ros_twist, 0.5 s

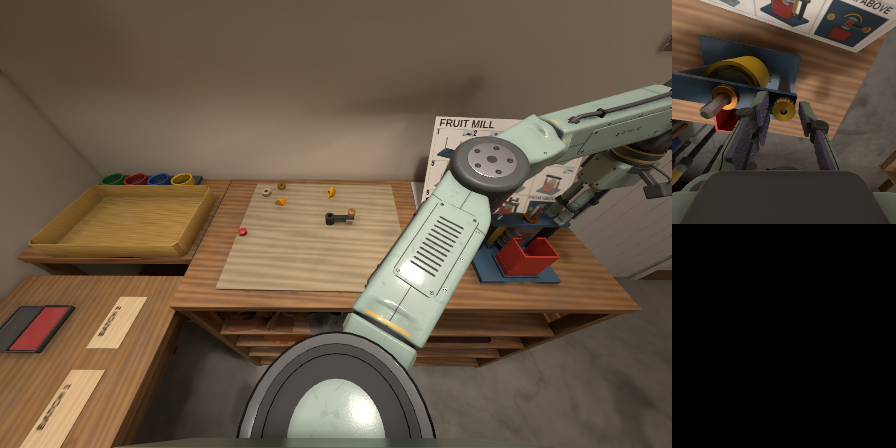R 605 -547 958, 0 0 -100, 17 -99 0, 38. Base. Head 0 49. Camera 234 0 1337, 66 0 -75, 0 -100 0

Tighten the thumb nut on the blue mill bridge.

twist: {linear: {x: 0.002, y: 0.000, z: -0.001}, angular: {x: 0.00, y: 0.00, z: 2.13}}
gripper: {position: 0.020}
cmd_vel: {linear: {x: 0.000, y: 0.000}, angular: {z: 0.000}}
head: {pan: 0.00, tilt: 0.00}
